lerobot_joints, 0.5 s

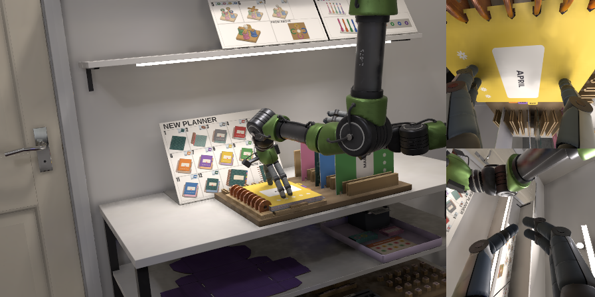R joints -66 -22 106 -95 -40 54, 341 139 1059, 50 74 44, -80 20 57, 7, tips 0 -12 145, 12 12 146, -12 12 146. L joints 14 -2 98 30 -66 154, 489 241 842, -7 -24 -97, 98 -21 -2, 126, tips 0 75 145, 12 -76 145, -12 -74 146. Torso joints 697. Base. Camera -796 1016 1295, 89 -41 -21, -43 -90 -8
{"right_j1.pos": -65.9, "right_j2.pos": -22.1, "right_j3.pos": 105.5, "right_j4.pos": -95.0, "right_j5.pos": -40.0, "right_j6.pos": 54.2, "right_grip.pos": 6, "right_thumb_x.pos": 0.0, "right_thumb_y.pos": -12.4, "right_thumb_z.pos": 145.0, "right_index_x.pos": 11.5, "right_index_y.pos": 11.6, "right_index_z.pos": 146.5, "right_middle_x.pos": -11.5, "right_middle_y.pos": 12.1, "right_middle_z.pos": 146.3, "left_j1.pos": 14.2, "left_j2.pos": -2.1, "left_j3.pos": 97.7, "left_j4.pos": 29.5, "left_j5.pos": -66.3, "left_j6.pos": 154.3, "left_grip.pos": 100, "left_thumb_x.pos": 0.0, "left_thumb_y.pos": 74.8, "left_thumb_z.pos": 145.3, "left_index_x.pos": 11.5, "left_index_y.pos": -75.7, "left_index_z.pos": 145.4, "left_middle_x.pos": -11.5, "left_middle_y.pos": -74.3, "left_middle_z.pos": 146.3, "t1.pos": 696.5, "forward.pos": 0.0, "left.pos": 0.0, "turn_left.pos": 0.0}

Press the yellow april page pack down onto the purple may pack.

{"right_j1.pos": -26.5, "right_j2.pos": -28.5, "right_j3.pos": 122.0, "right_j4.pos": -103.8, "right_j5.pos": 10.7, "right_j6.pos": 39.1, "right_grip.pos": 6, "right_thumb_x.pos": 0.0, "right_thumb_y.pos": -12.6, "right_thumb_z.pos": 145.1, "right_index_x.pos": 11.5, "right_index_y.pos": 11.6, "right_index_z.pos": 146.5, "right_middle_x.pos": -11.5, "right_middle_y.pos": 11.4, "right_middle_z.pos": 146.2, "left_j1.pos": 13.5, "left_j2.pos": -2.6, "left_j3.pos": 98.4, "left_j4.pos": 29.5, "left_j5.pos": -66.6, "left_j6.pos": 155.3, "left_grip.pos": 100, "left_thumb_x.pos": 0.0, "left_thumb_y.pos": 76.5, "left_thumb_z.pos": 145.1, "left_index_x.pos": 11.5, "left_index_y.pos": -71.5, "left_index_z.pos": 147.1, "left_middle_x.pos": -11.5, "left_middle_y.pos": -73.5, "left_middle_z.pos": 146.3, "t1.pos": 696.0, "forward.pos": 0.0, "left.pos": 0.0, "turn_left.pos": 0.0}
